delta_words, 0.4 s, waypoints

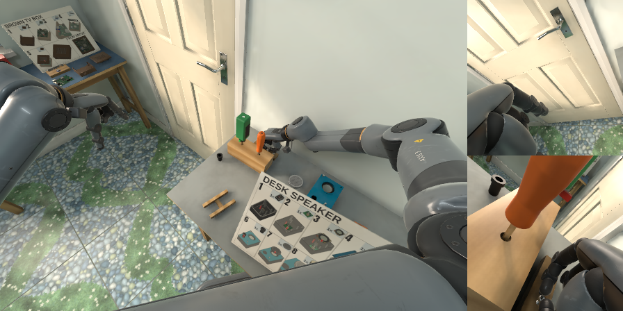R 154 710 544, 0 100 1, -77 0 64, 0, tips 17 36 107, 25 55 109, 6 44 66, -13 41 59. L -332 399 377, 0 100 -1, -15 -1 -99, 68, tips 17 12 122, 29 -101 125, 6 -44 75, -13 -40 66. Base. Head -11 54. Camera 733, 0 81 58, 100 0 0

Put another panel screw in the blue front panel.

R right 9 up 25 near 9t501504498i500496498m500500500r500500500 L right 0 open 1t500500500i500496498m500500500r500499499 B500500500 E500500
